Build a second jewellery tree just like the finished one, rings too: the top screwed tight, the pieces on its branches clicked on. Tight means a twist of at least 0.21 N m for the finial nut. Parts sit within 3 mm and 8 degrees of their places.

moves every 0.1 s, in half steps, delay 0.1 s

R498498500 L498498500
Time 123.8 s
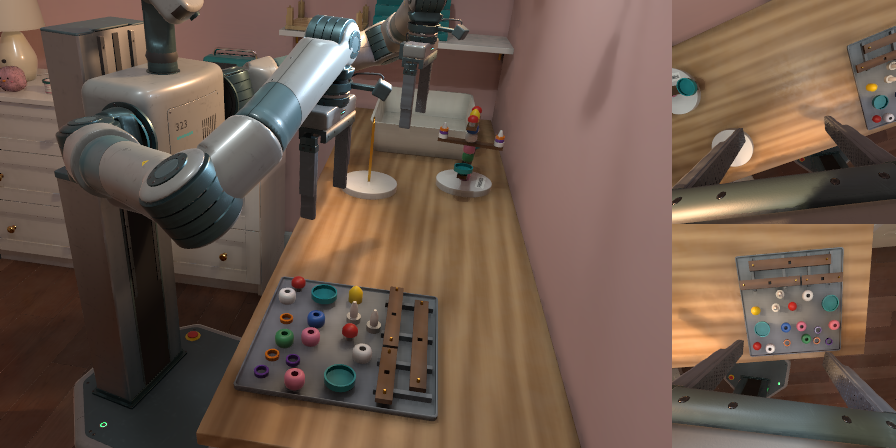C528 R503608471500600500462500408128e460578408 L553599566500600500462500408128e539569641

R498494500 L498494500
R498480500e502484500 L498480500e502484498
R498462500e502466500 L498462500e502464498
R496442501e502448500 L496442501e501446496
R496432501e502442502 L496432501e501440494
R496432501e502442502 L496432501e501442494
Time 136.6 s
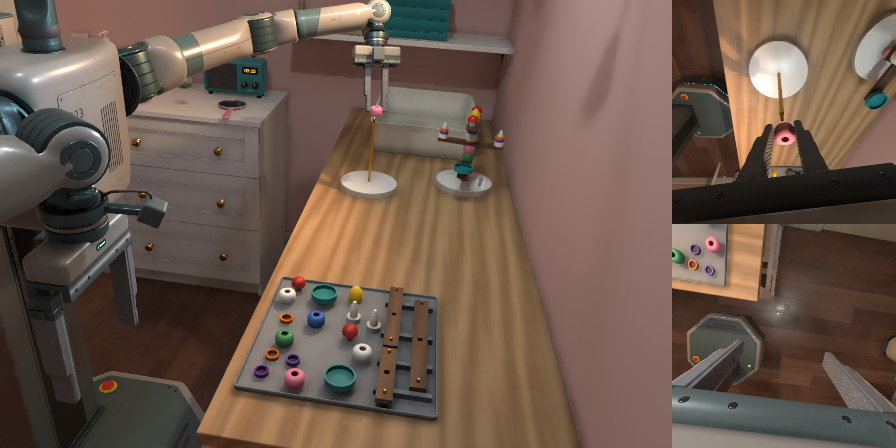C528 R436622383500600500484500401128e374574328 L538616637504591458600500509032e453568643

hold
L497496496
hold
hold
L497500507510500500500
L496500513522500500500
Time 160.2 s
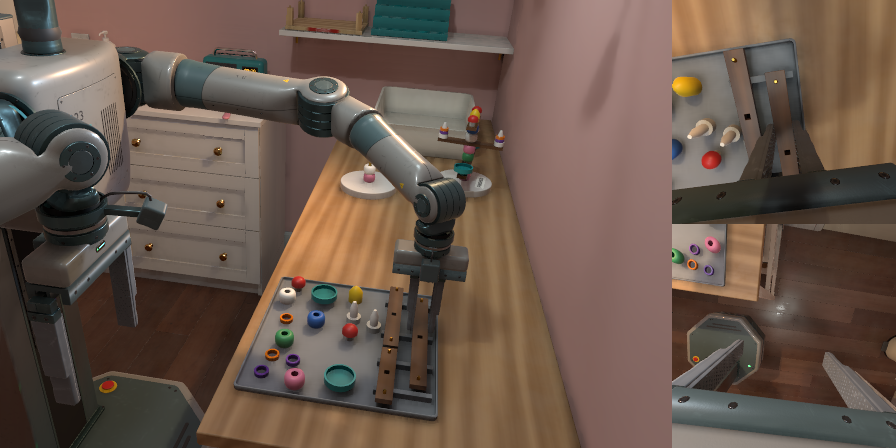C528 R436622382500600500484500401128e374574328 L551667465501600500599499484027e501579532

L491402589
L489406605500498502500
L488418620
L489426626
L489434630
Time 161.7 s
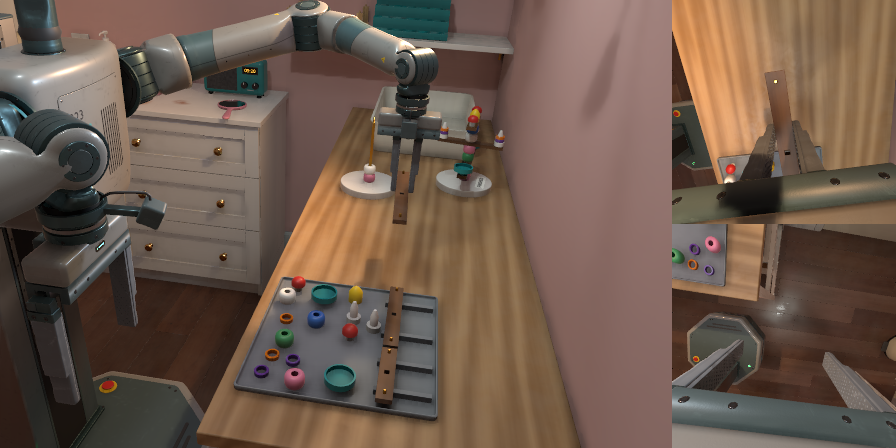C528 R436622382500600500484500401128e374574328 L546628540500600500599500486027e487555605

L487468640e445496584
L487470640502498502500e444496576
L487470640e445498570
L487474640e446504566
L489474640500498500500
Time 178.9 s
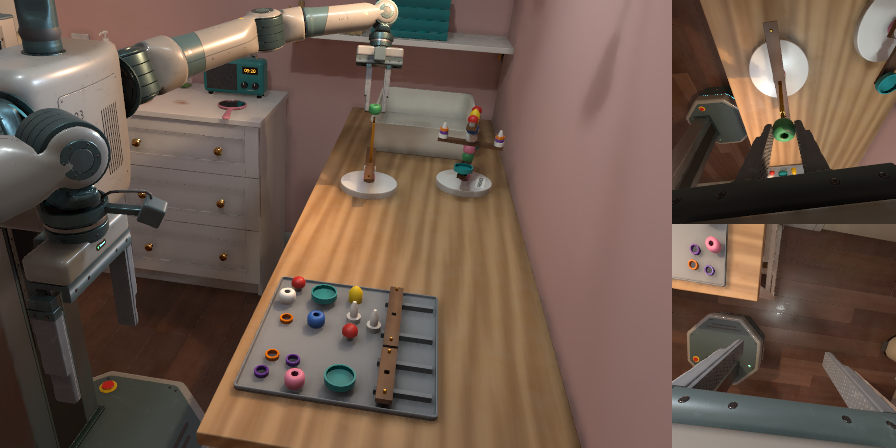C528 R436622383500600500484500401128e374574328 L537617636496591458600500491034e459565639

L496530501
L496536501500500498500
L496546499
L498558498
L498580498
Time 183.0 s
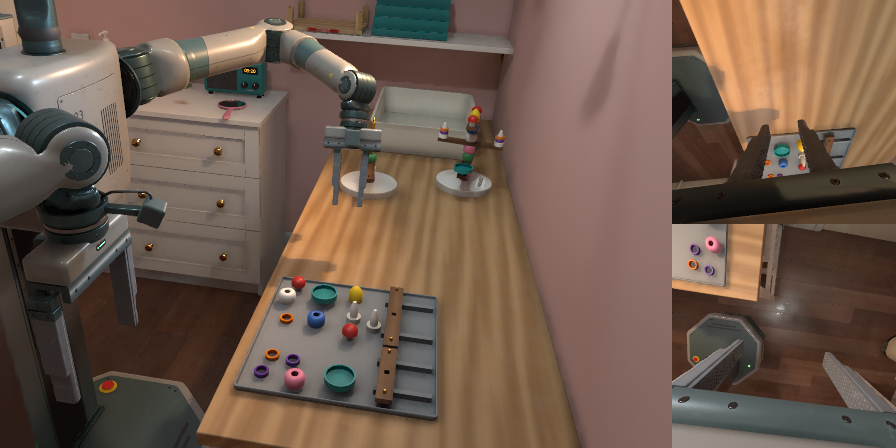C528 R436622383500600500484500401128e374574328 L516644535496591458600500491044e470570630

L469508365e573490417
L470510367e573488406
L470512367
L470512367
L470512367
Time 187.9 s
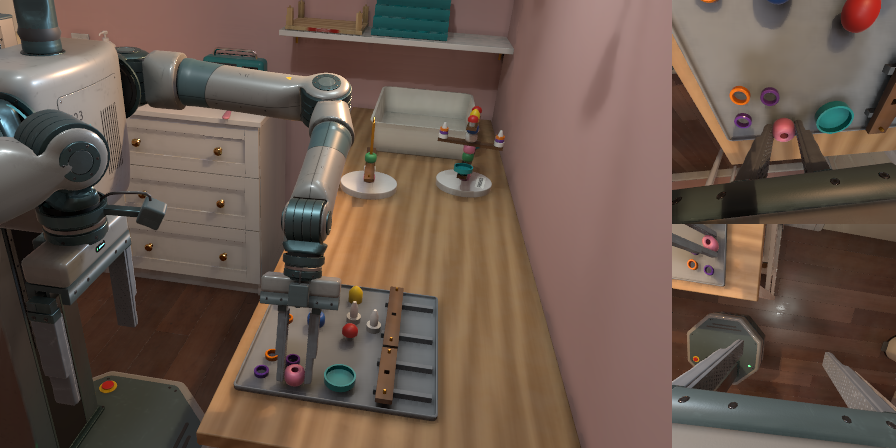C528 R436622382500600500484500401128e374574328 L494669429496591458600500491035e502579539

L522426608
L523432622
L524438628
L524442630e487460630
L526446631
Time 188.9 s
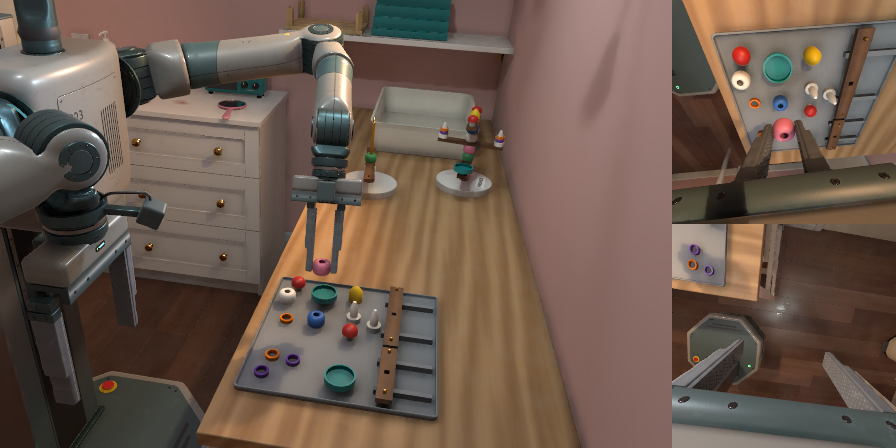C528 R436622382500600500484500401128e374574328 L504645479497590458600500491035e494565593

L527458635e442490615
L527460635e438498612
L527462637e434500604
L527462637e431502599
L527464637e430502591
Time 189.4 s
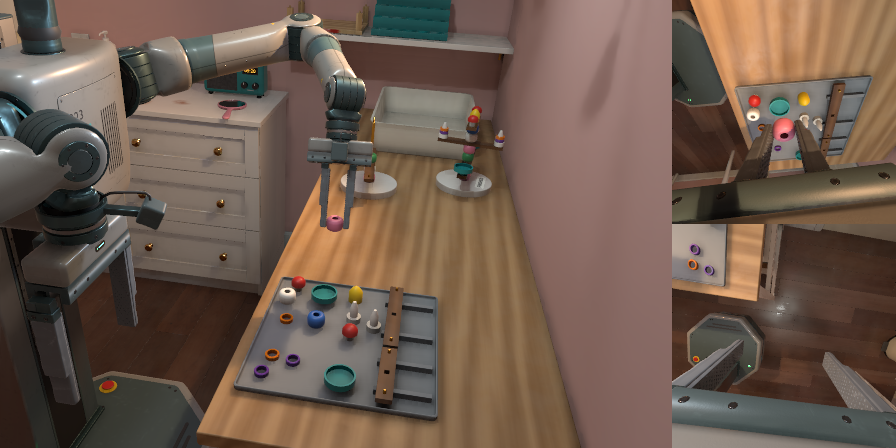C528 R436622382500600500484500401128e374574328 L510637505496590458600500491035e484563613

L527464637
L527466637
L527466637
L527468637
L525468638e440506553
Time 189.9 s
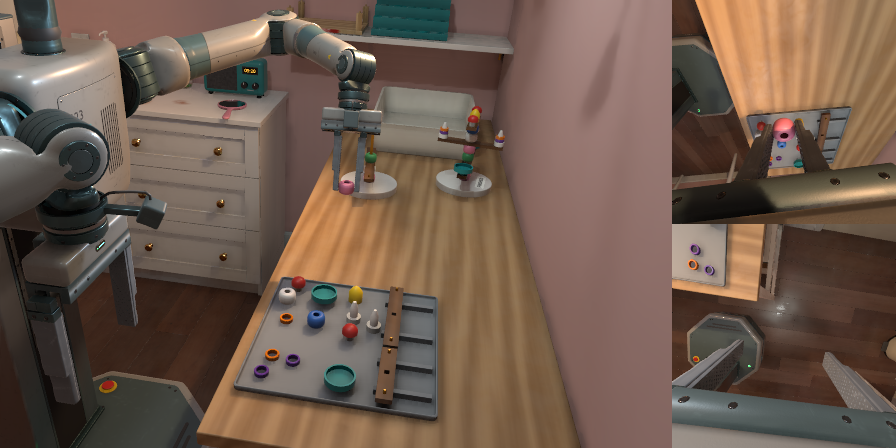C528 R436622382500600500484500401128e374574328 L516630534496590457600500491035e468565631

L525470638e443502546
L527470637e448498539
L527472635e457504532
L527472635
L527472637
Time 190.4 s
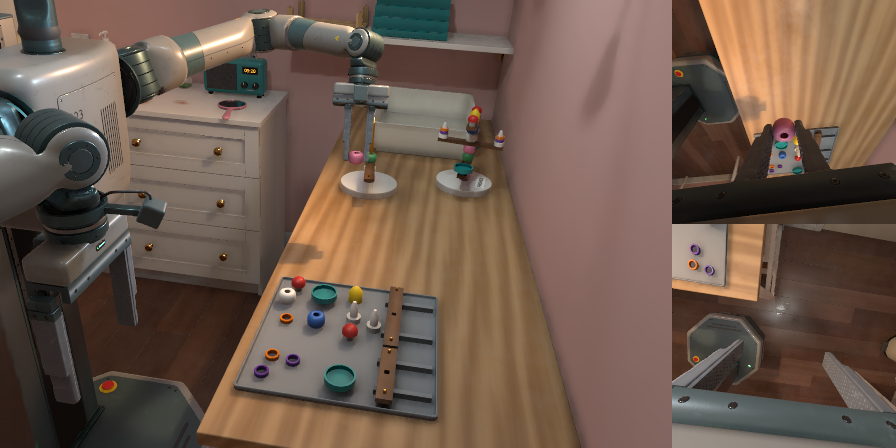C528 R436622383500600500484500401128e374574328 L522623566496590457600500491035e454567643

L527474637
L527474637
L527476637
L527476637e496492501
L527480637
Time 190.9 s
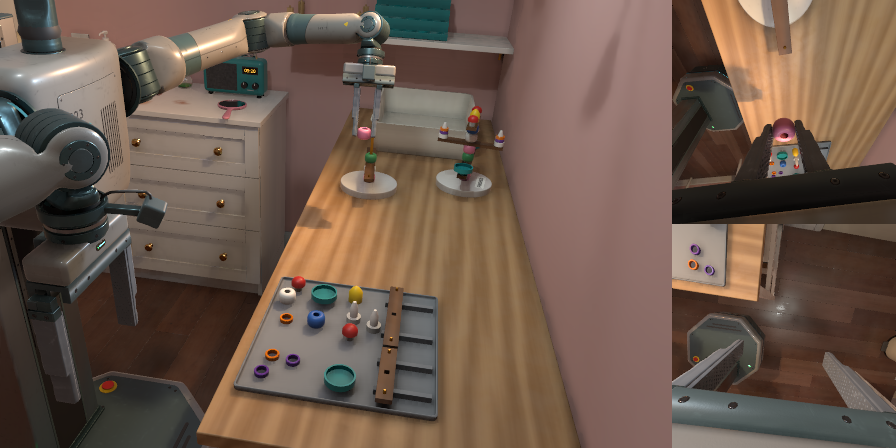C528 R436622383500600500484500401128e374574328 L528618592496590457600500491035e449568646

L530482639
L529484637
L529488635
L526494628
L520506604
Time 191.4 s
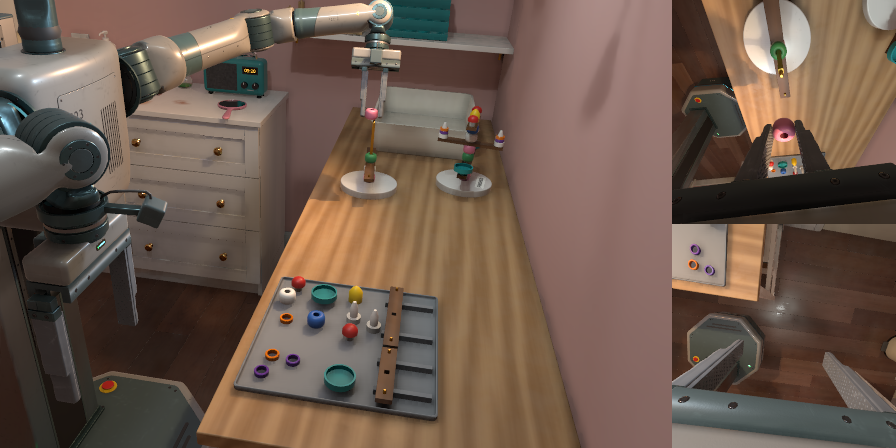C528 R436622383500600500484500401128e374574328 L534614624496590457600500491035e454566643

L514512573
L509512539
hold
hold
hold
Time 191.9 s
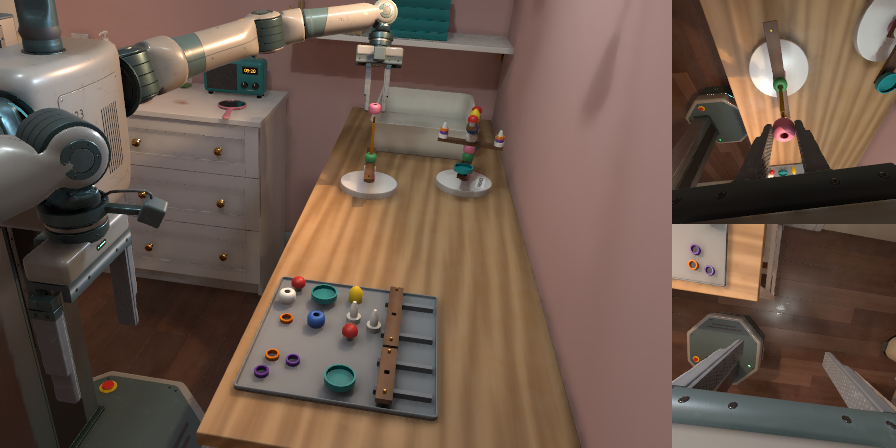C528 R436622383500600500484500401128e374574328 L537616636496591458600500491035e459566639

L498498498
hold
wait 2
L497498496
hold
hold
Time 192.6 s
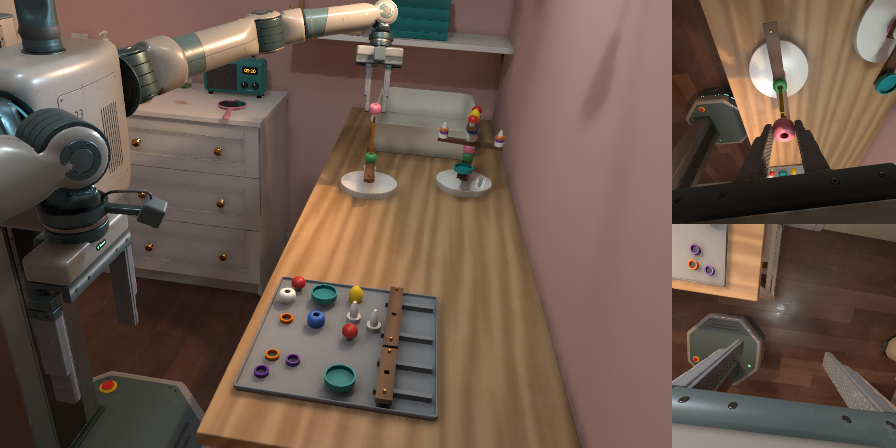C528 R436622383500600500484500401128e374574328 L537616636496591458600500491035e459566639

hold
L498508498
L498518498
L496528499
L498532500
L498538500
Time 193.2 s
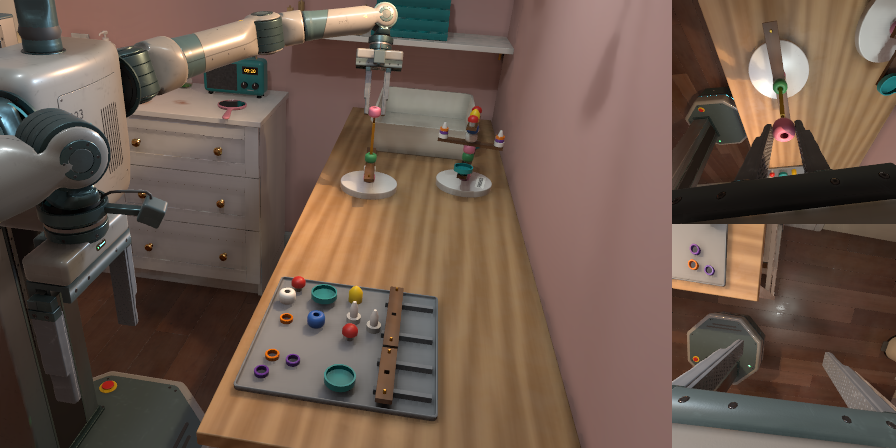C528 R436622383500600500484500401128e374574328 L537620636496591458600500491035e458568640

L498544498e502512502
L498562498e496516503
L496578499
L498590500
L498592500
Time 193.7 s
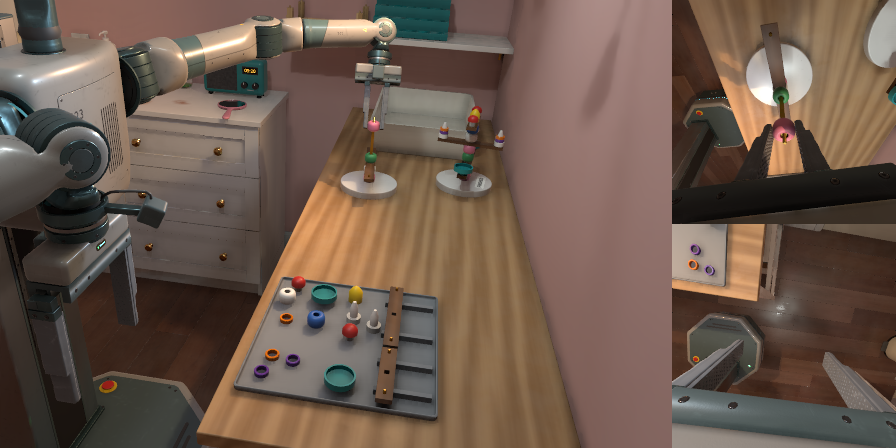C528 R436622383500600500484500401128e374574328 L537632636496591458600500491035e458572641

L498576500
L498554500
L498528498
hold
hold
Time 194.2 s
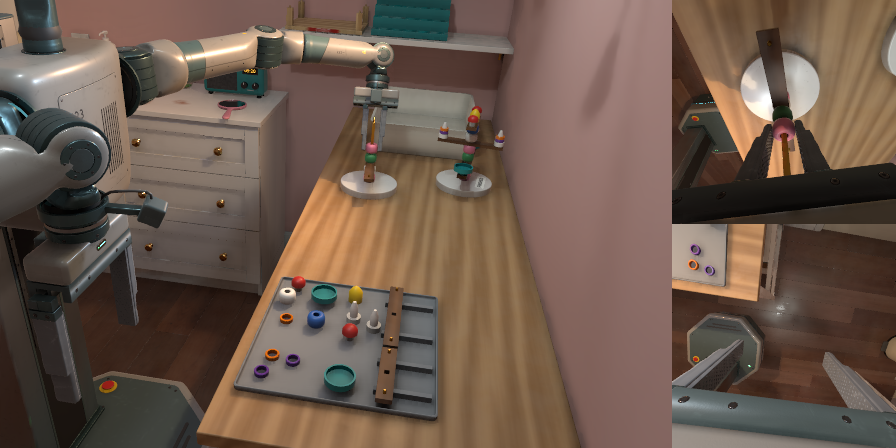C528 R436622383500600500484500401128e374574328 L537646636496591458600500491035e458577641

hold
L498498500500500500514
L498498500500500500510
hold
hold
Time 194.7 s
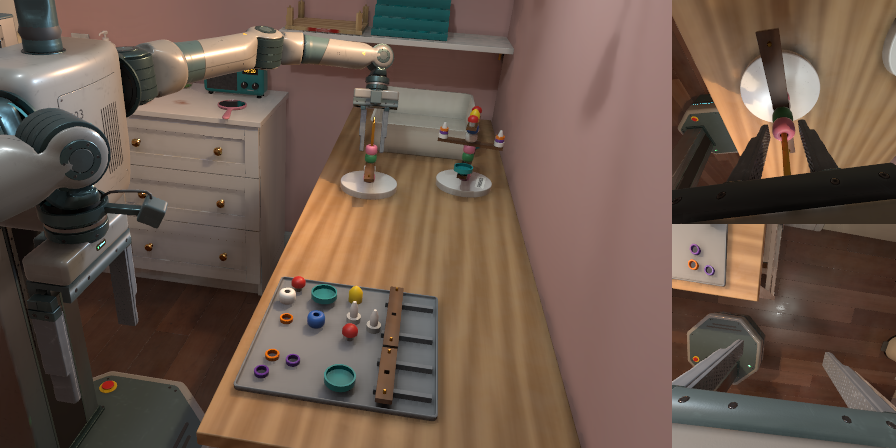C528 R436622383500600500484500401128e374574328 L537646636496591458600500491045e458577641

L497496496
L497486484
L498476466502500500500
L499472431506500499500
L499476401508502499500
L498484379510502498500
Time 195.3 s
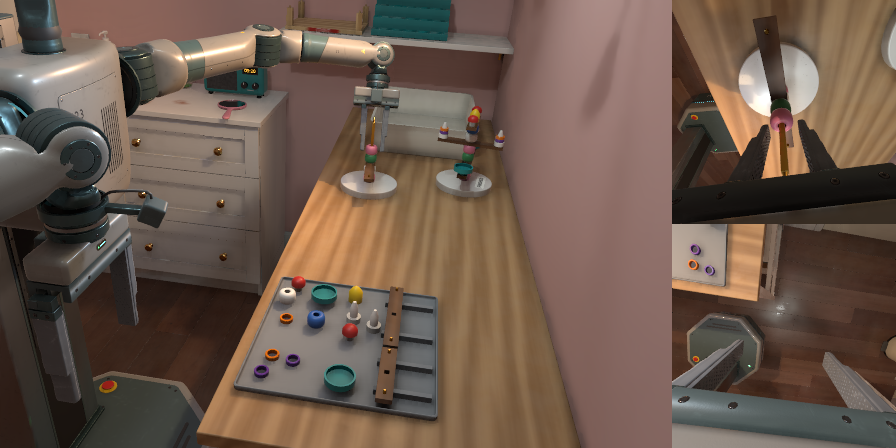C528 R436622383500600500484500401128e374574328 L537643629496591460600500491045e455575643

L498492370510502498495
L500496366508502499500e514484489
L499500364508502499500
L499502364508502499500
L500506366510502498500
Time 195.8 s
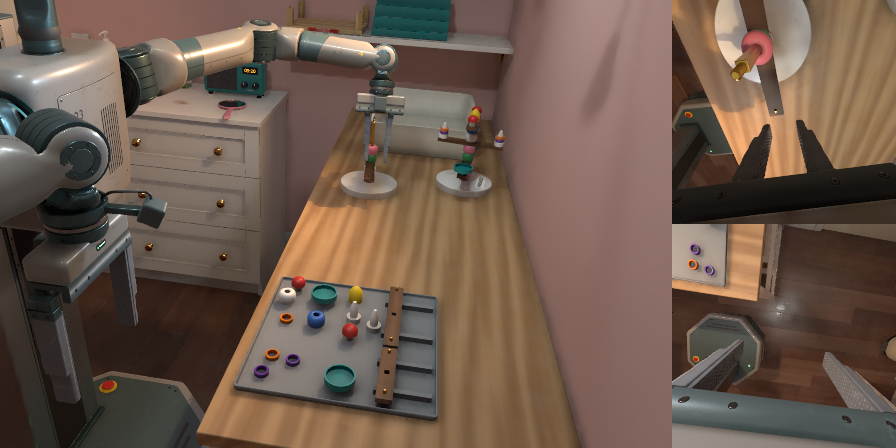C528 R436622383500600500484500401128e374574328 L537642605497594466599500490040e456573642

L500506366508502499500
L500508366508502499500
L500510366508502499500
L500510366510502498500e565484440
L500512368510502498500e564482436
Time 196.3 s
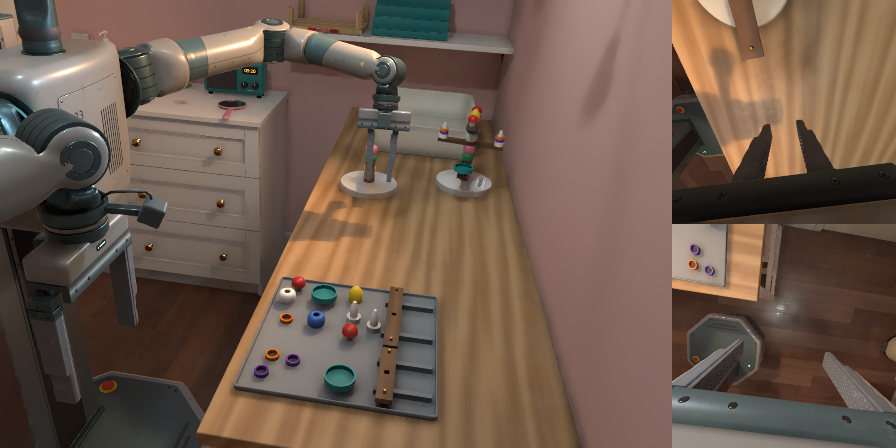C528 R436622383500600500484500401128e374574328 L538644576497596473599500488040e465571635

L500510366510502498500
L500512368510502498500
L500514366508502499500
L500514368508502499500
L500514368508502499500e566490400
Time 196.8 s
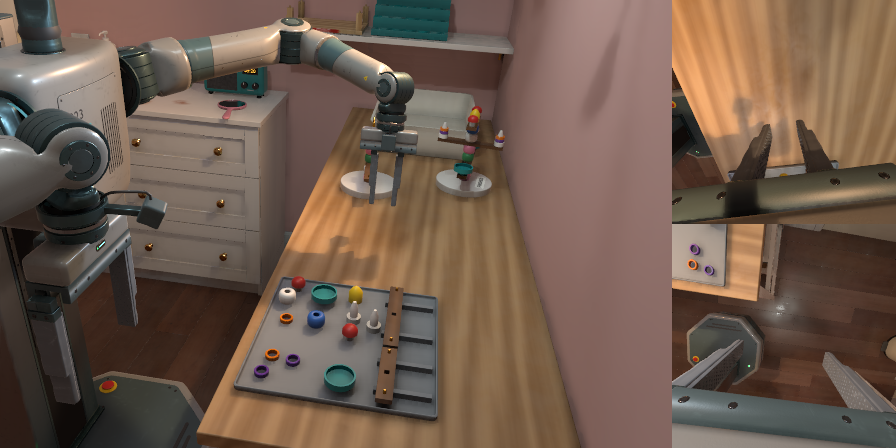C528 R436622382500600500484500401128e374574328 L538647545497598481599500487040e482568616

L500516368510502498500
L500516368510502496500
L500516368510502496500
L498518370510502496500
L500518370510502498500e545502371
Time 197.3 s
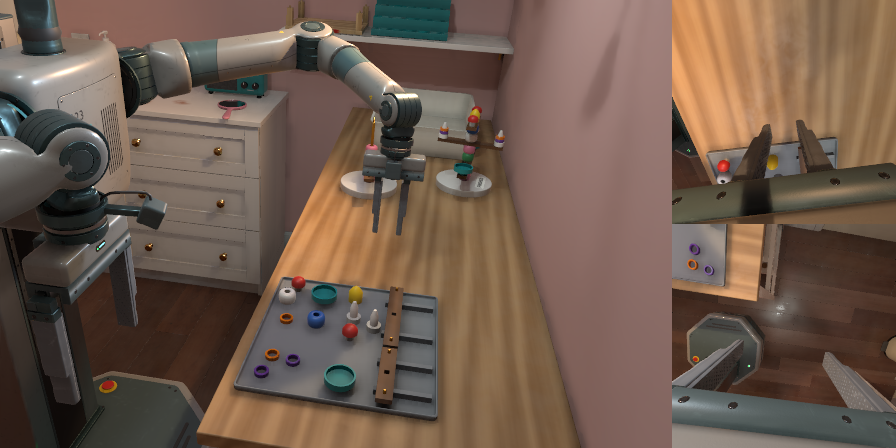C528 R436622382500600500484500401128e374574328 L539651520498599488599500485040e493566597

L500518370508502499500e542504361
L500518368508500499500
L500522370508502497500
L499524374510502496500
L500524382508502497500
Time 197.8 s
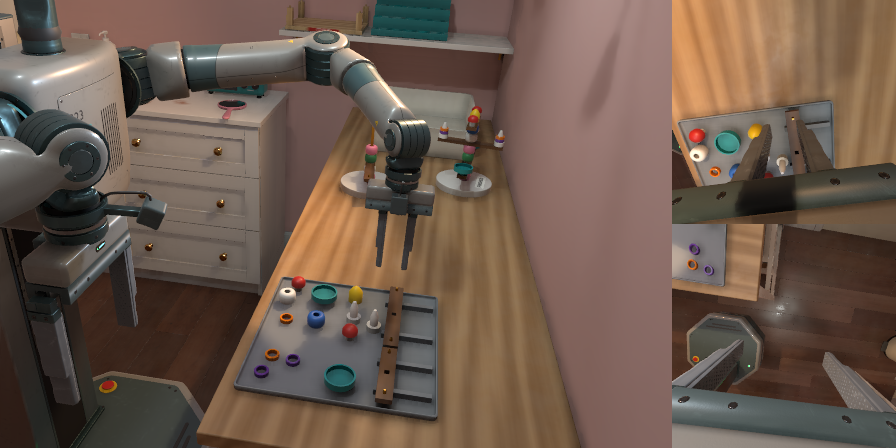C528 R436622382500600500484500401128e374574328 L539656489499600496599501484040e502568563

L500522405508500497500
L501518431
L498512464
L498506486
hold
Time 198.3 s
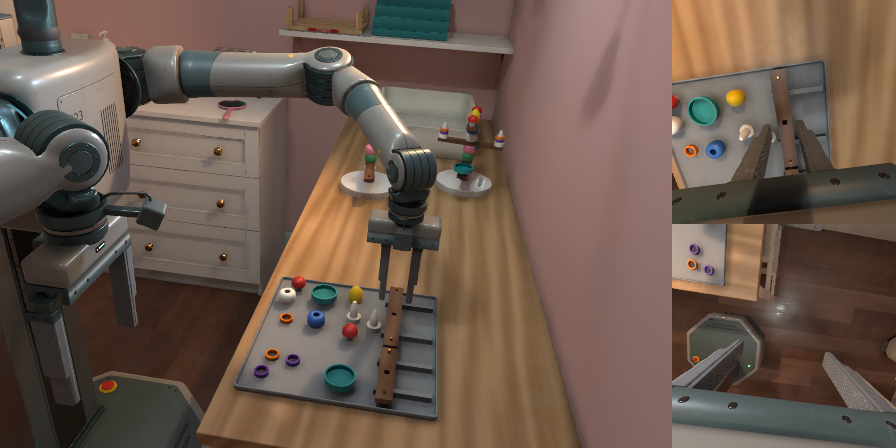C528 R436622382500600500484500401128e374574328 L539660473500600500599500484040e502572547

hold
hold
hold
hold
hold
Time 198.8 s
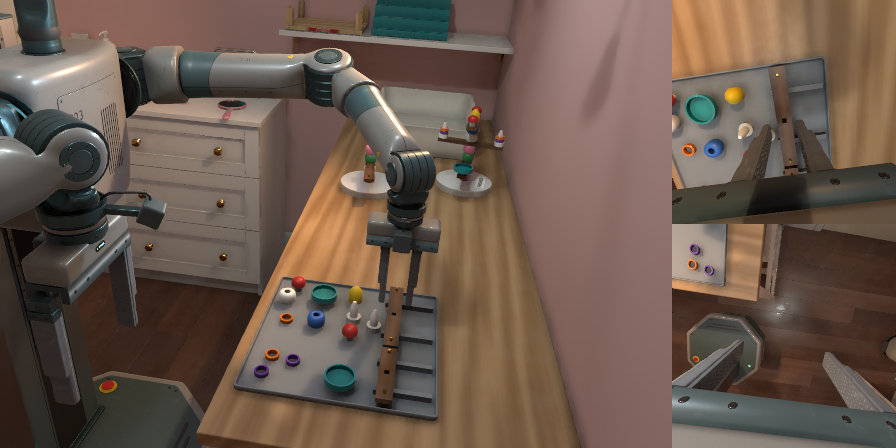C528 R436622382500600500484500401128e374574328 L539660472500600500599500484040e502572547

L501496506
hold
hold
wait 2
L498510502500502500500
L499524504
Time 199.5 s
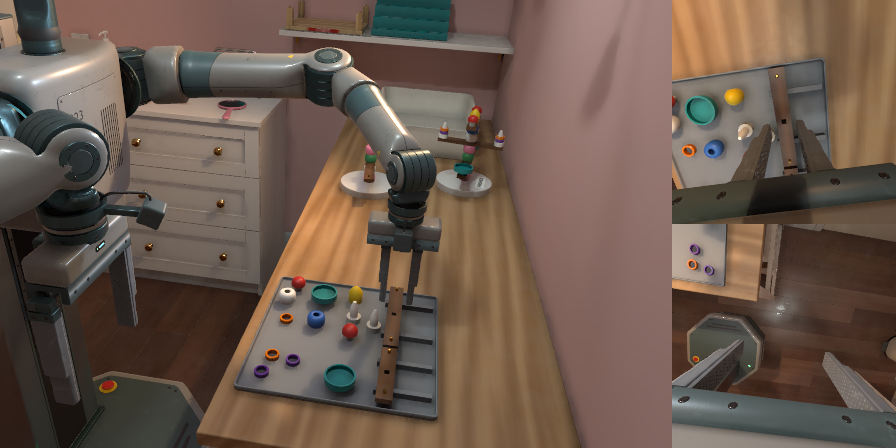C528 R436622382500600500484500401128e374574328 L540660473500600500599500484040e502572547

L497542505
L499550504
L496548503
L498536502
L498520500
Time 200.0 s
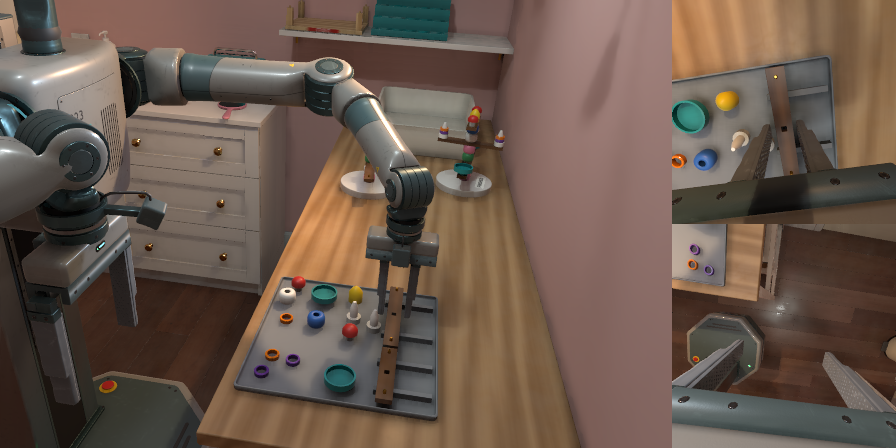C528 R436622382500600500484500401128e374574328 L540670473500600500599500483040e502577546

hold
hold
L498498502500500500472
hold
hold
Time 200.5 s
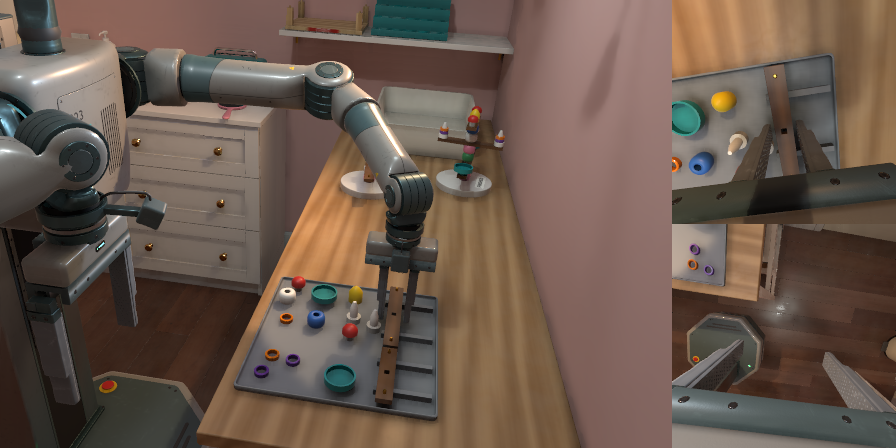C528 R436622382500600500484500401128e374574328 L540671473500600500599500483027e502578546

hold
L499496504
L497486519500496500500
L498474537500490500500
L497458569500480500500e500462563
L498448598500472500500
L498442620500466500500
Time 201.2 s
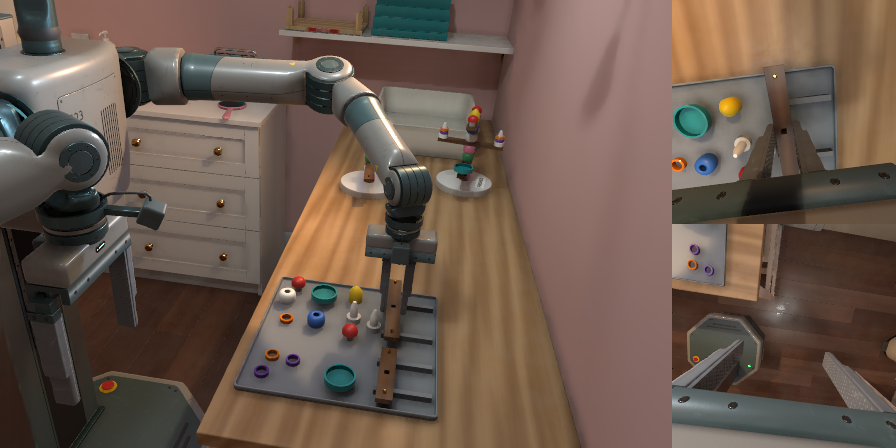C528 R436622382500600500484500401128e374574328 L540668478500600500599500488027e503575551

L495442629500464502500
L494444633500462502500
L494446633500462502500
L496446633500462502500
L496448634500462502500e464466610
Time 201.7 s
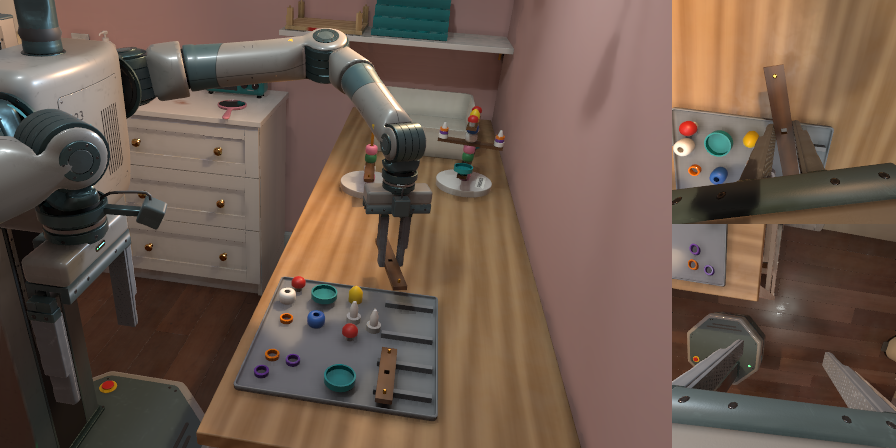C528 R436622382500600500484500401128e374574328 L539655507500600500599500517027e498564581

L496448634500462500500e459468606
L496450634500462500500e454470603
L496450634500462500500e452476597
L496450634500462502500
L496450634502462502500
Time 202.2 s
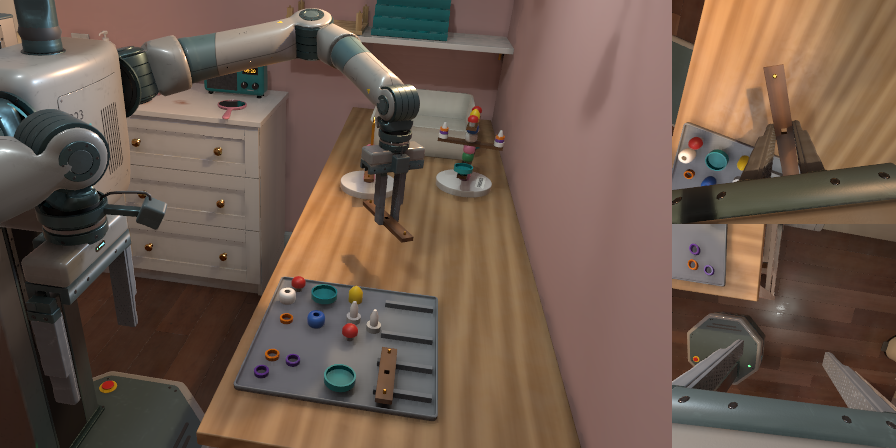C528 R436622382500600500484500401128e374574328 L539645535501600499590500543027e488558604

L496452634502462502500
L496452634502462500500
L496452634500460500500e440490577
L495454637500462500500e441492571
L495454637500462500500e442492565
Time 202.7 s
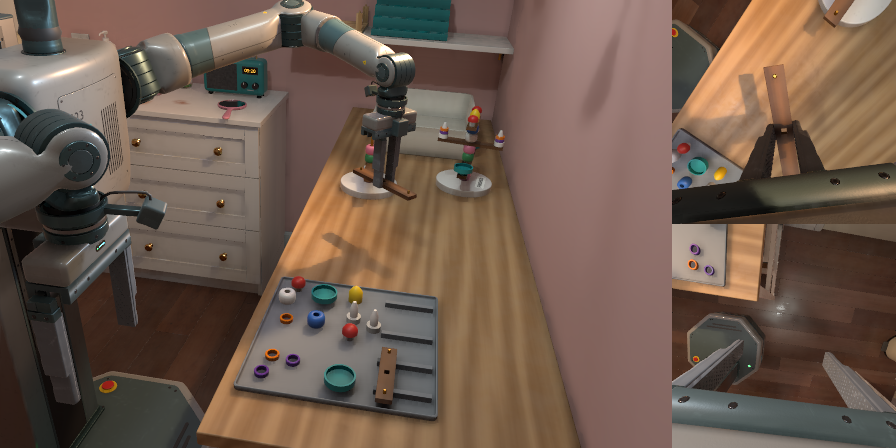C528 R436622382500600500484500401128e374574328 L538636560500600500576500565027e477556619

L494456635502462500500
L496456634502460500500
L496456634502460500500
L497458636500460502500
L497460636500462502500e455500536
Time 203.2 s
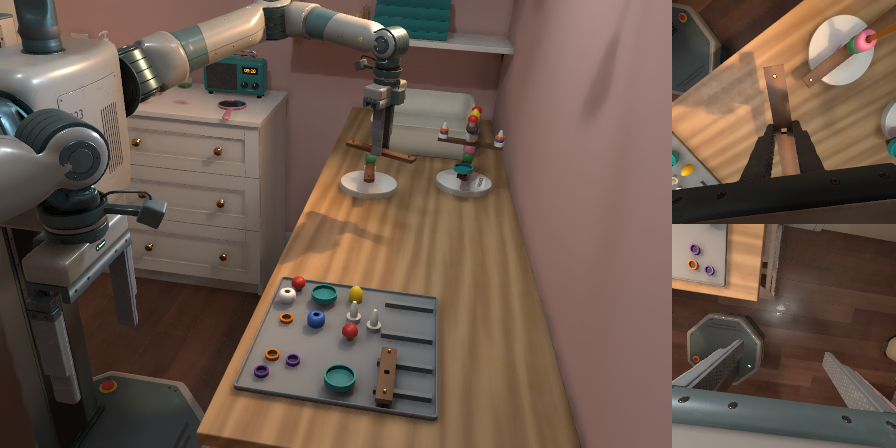C528 R436622383500600500484500401128e374574328 L538626591500600500552500585027e462556635

L497462636502462500500
L497462636502462500500
L495464637502460500500
L494470635502460500500
L495480627502464500500
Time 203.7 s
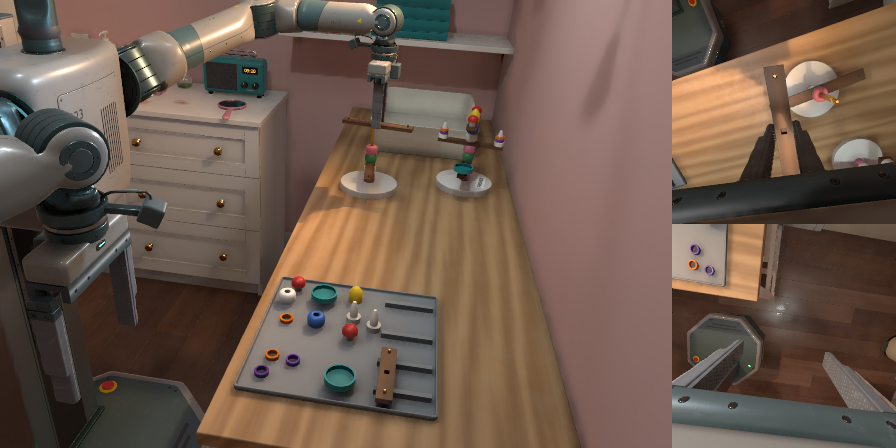C528 R436622383500600500484500401128e374574328 L537618620500600499526501597027e454557641

L497492600502472500500
L497504569502480500500
L498508537
hold
hold
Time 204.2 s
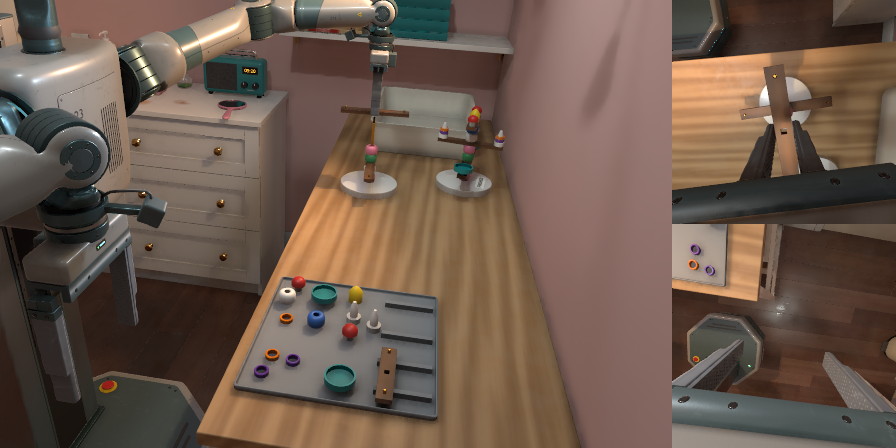C528 R436622383500600500484500401128e374574328 L537618638500600500509500600027e452559642

hold
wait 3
L497496496
hold
hold
hold
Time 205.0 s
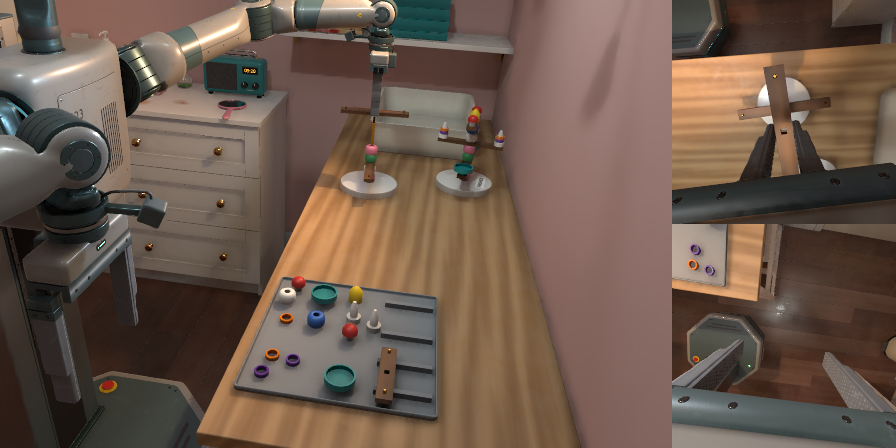C528 R436622383500600500484500401128e374574328 L537618638500600500509500600027e452559643

hold
L498506500500498500500
L498514500
L498522500e500500498
L498524500
L498522500
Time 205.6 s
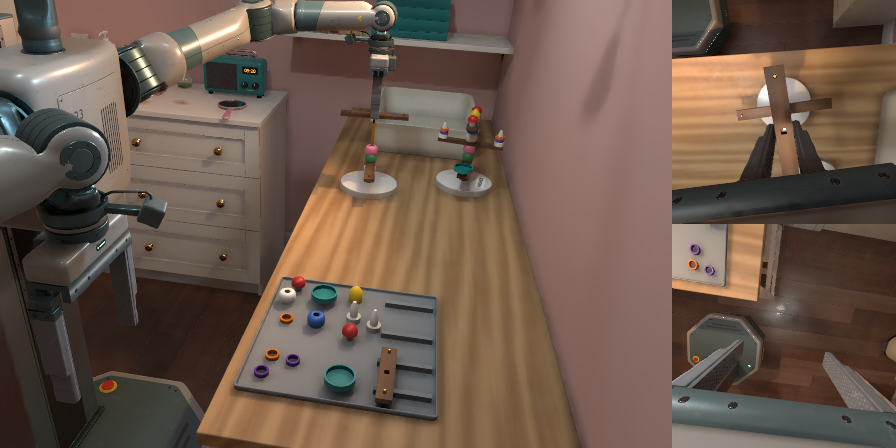C528 R436622383500600500484500401128e374574328 L537621638500600500508500600027e452559643

L498522498
L498530498
L498540498
L498562500
L498580500
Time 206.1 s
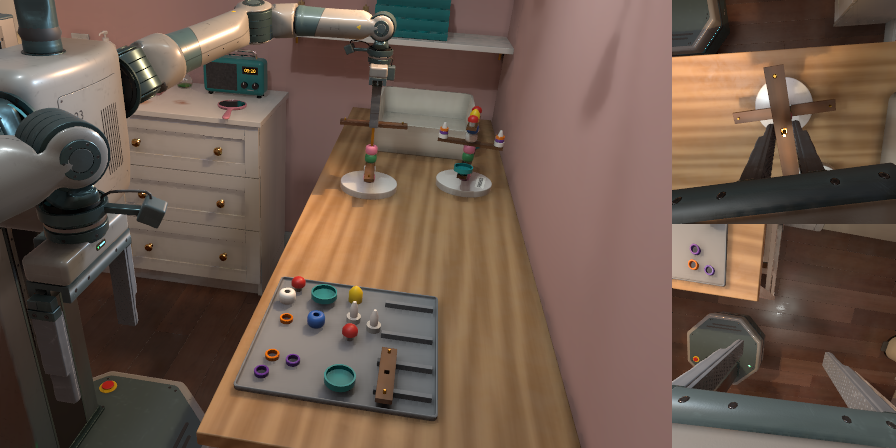C528 R436622383500600500484500401128e374574328 L537629637500600500508500600027e452562643

L496578501
L496562501
L498536500
hold
L498502498
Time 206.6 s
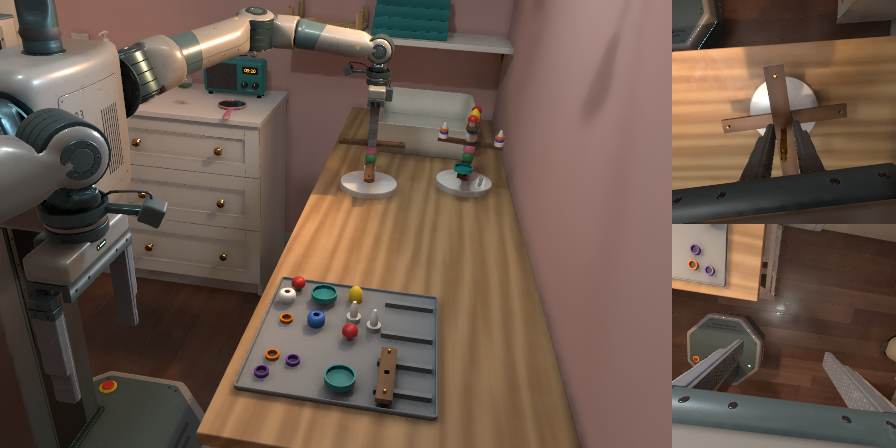C528 R436622383500600500484500401128e374574328 L537641638500600500508500600027e452566644

hold
hold
hold
L498498498500500500515
L498498498500500500509
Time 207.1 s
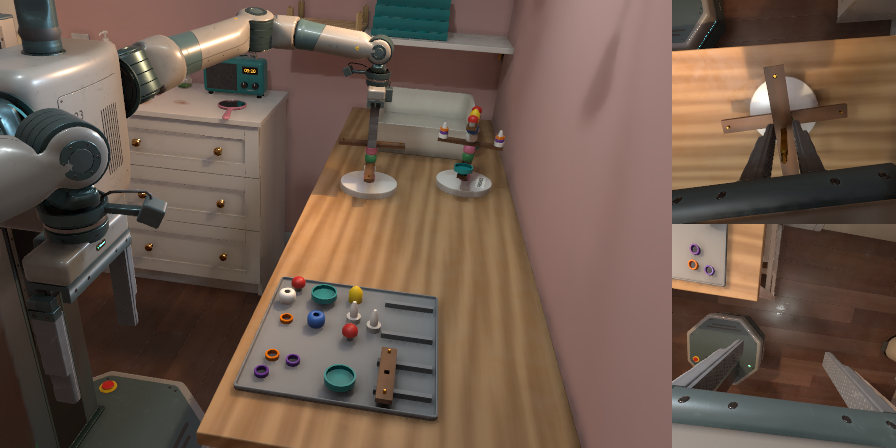C528 R436622383500600500484500401128e374574328 L537641638500600500508500600041e452566644

hold
hold
L490490502
L478476502
L460464489500498498500
L443458465499496496500
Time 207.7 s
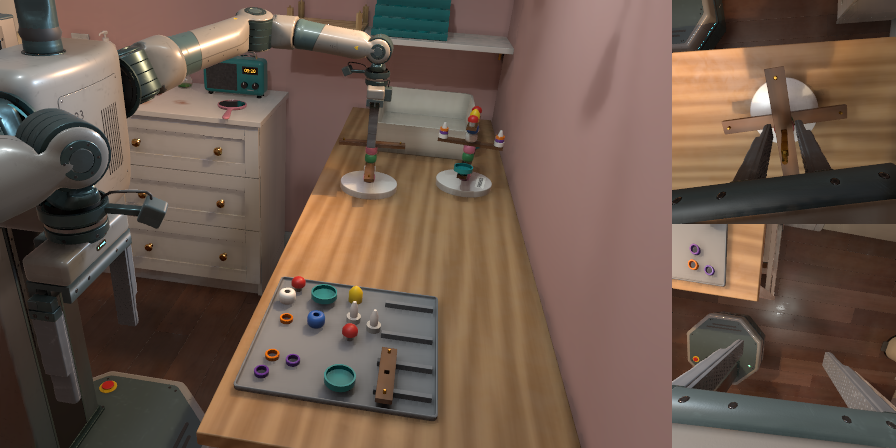C528 R436622383500600500484500401128e374574328 L536641638500600500508500600036e451566644

L432462434499492494500
L432472408499490492500e450504527
L439484389499488492500e463502518
L445496375499488492500e479498510
L448504371498488490504
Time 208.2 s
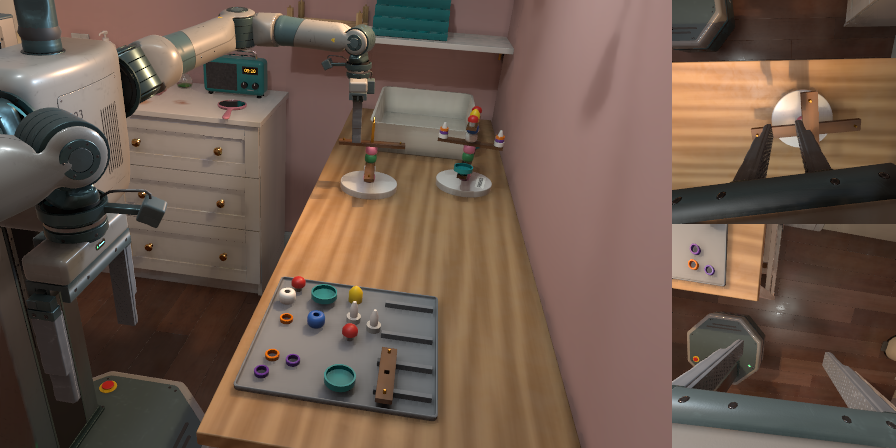C528 R436622383500600500484500401128e374574328 L523634622506600500502500600036e439567651

L452508370498488490500
L454510370498488490500
L456512370498488490500
L457516367498486490500
L460516369498486490500e554472469
